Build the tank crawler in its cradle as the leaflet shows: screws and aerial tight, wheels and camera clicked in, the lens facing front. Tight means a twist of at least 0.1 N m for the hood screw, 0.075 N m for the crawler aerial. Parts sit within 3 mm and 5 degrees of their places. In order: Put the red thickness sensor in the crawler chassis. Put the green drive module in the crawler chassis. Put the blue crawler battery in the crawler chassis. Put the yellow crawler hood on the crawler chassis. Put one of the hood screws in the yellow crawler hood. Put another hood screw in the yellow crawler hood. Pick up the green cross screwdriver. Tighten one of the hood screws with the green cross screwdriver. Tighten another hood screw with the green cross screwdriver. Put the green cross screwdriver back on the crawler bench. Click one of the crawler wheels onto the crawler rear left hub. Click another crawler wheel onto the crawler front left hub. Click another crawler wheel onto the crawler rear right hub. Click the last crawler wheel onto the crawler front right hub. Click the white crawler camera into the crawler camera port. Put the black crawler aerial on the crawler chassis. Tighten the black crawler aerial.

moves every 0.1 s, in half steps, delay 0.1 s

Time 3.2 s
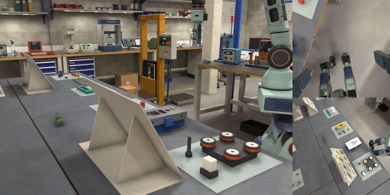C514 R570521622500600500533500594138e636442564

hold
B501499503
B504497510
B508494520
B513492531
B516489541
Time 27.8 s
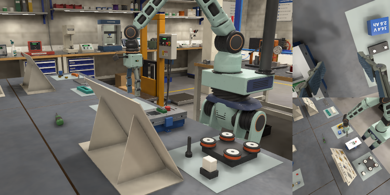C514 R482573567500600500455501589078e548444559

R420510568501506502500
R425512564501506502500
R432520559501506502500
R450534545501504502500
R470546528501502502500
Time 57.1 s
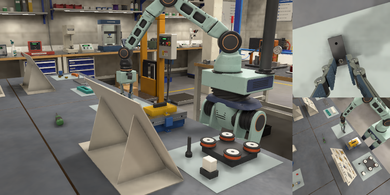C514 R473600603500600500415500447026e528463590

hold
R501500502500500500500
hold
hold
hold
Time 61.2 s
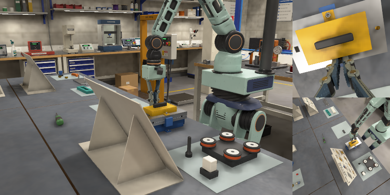C514 R508584547500600500416500446009e552440562

hold
hold
R500500500500498500512
hold
R500500500500500500500
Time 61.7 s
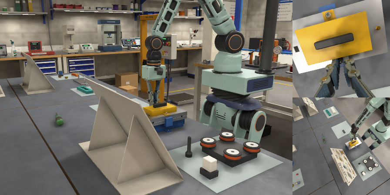C514 R508585547500600500416500446014e552440562

hold
R500492500
R500478500
R500464500
R500456500
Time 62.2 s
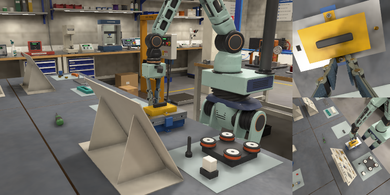C514 R509581547500600500416500446021e554439563

R500456500
R500464500
R500478500
R500492500
hold
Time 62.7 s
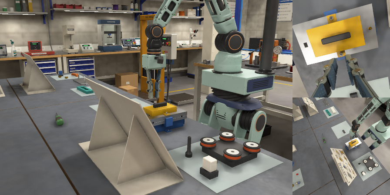C514 R509572547500600499416499446021e561434565

hold
B501499500
B504494500
B508487499
B512481499
B516476499
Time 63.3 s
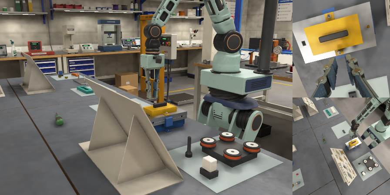C514 R506572548500600500416499446021e558434566

B519471499
B520468498
B521466498
B522466499
B521468499
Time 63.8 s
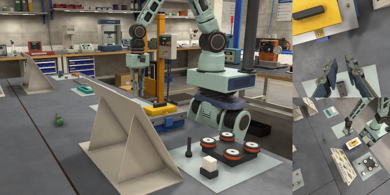C514 R488572557500600500415500447021e541434575

B520470499
B517474499
B514479499
B510484499
B506490499
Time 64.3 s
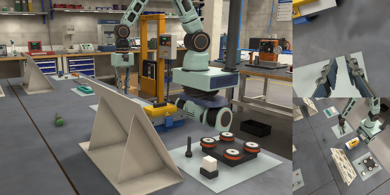C514 R471572564500600499415500447021e523434582

hold
hold
R497500499500500500528 B500500500
R478504494
R453510487500502500500
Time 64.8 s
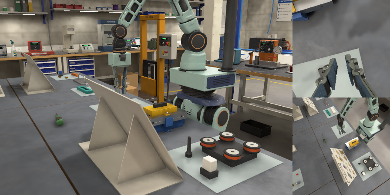C514 R468572566500600499415500447024e521434584

R430514477500504500500
R413516474500504500500
R407516474500504500500
R404516473501504502500
R406518472501504502500
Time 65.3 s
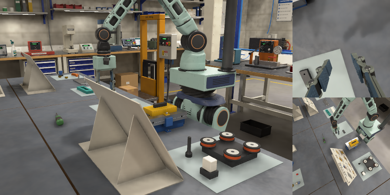C514 R448576560501600500414501450049e506444580

R405518470499504503500
R403518471499504503500
R406516472499504503500
R404516473499504503500
R404518473499504503500
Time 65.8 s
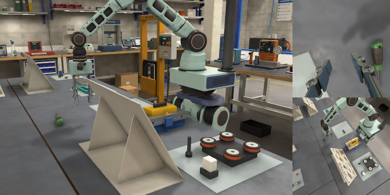C514 R422580552501600500412501453049e490461575

R409518473501504502500
R416516477
R441522484499502503500
R468526490
R487516495
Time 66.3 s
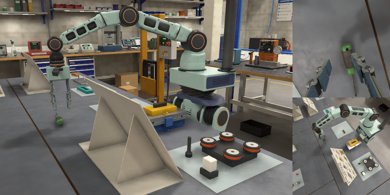C514 R399586546501600500410501456049e478487570

hold
hold
hold
R494522502501504502500
R491544504501506502500
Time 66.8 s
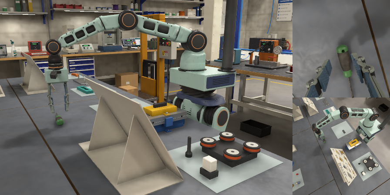C514 R398588545500600500410500456049e477490570

R490550502500506500500
R492542501
R496536502
R500532500
R500518500
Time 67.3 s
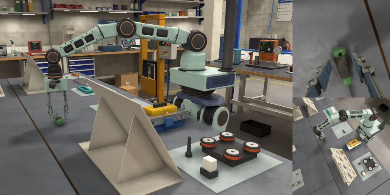C514 R396599546500600500409500459049e475499570

hold
hold
R500498500501502502460
R500500500500502500460
R499500498500500500460
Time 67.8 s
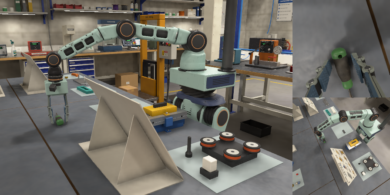C514 R396601546499600500408500460048e475500569

R500502500500500500461
hold
hold
hold
hold
R500480500
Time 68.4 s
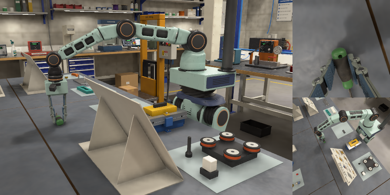C514 R396601546499600500408500460032e475500570

R503456501
R512436504
R526428504
R548426495497498497500
R570430486491498493500e538402508
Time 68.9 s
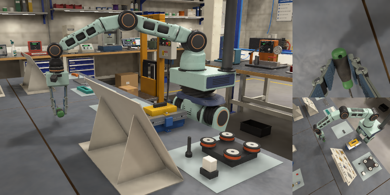C514 R398589546499600500408499460032e478487571

R583444476488496492500e541410509
R592458466487496490500
R593466463486496488500
R589468465486496488500
R590466467485496489500
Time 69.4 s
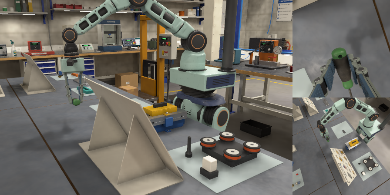C514 R421575539505599489410500457032e489463574

R592466466485496489500
R593464463485496489500
R593466463485496489500
R589466465485496489500
R589466465485496489500
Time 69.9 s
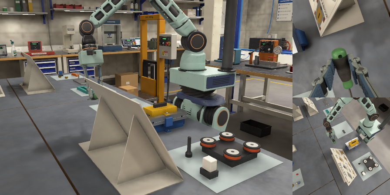C514 R447566530514596475411501454032e501448580

R589466465485496489500
R587466465485496491500
R591464464485496491500
R591464464484496492500
R591464464484496492500
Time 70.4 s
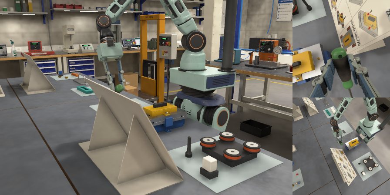C514 R472556520522590462413501451032e513439585

R587466465485496491500
R587468465485496491500
R582470468485496491500
R563474476488496492500
R545482483491498495500
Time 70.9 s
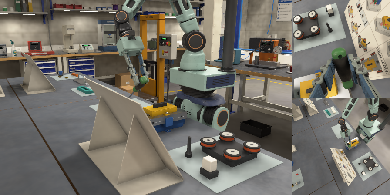C514 R496547511530582451414500448032e525432588

R522490491
R507496497497498499500
hold
hold
hold
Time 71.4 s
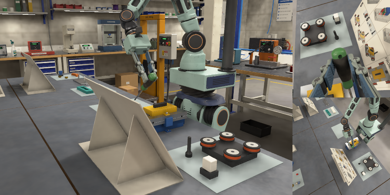C514 R502545508532579448415499447032e528431589

B498503500
B494509500
B489516500
B485522501
B482527501
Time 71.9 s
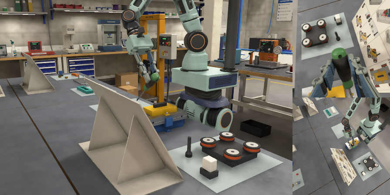C514 R506545507533579448415500447032e532431587

B479531501
B478533500
R500500500 B477533500
B478533501
B479532501
